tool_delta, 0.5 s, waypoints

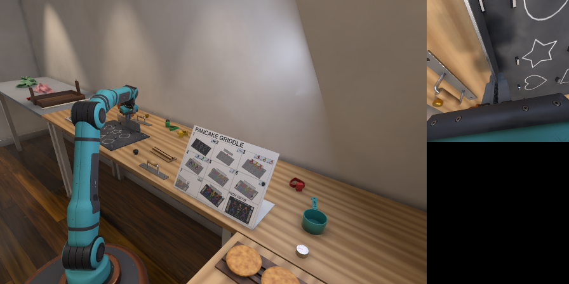R -574 635 1627, -23 95 20, -65 0 -76, 4. Base. Camera 695, 1 43 90, 100 -3 0

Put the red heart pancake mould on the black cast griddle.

R500500493500500500516
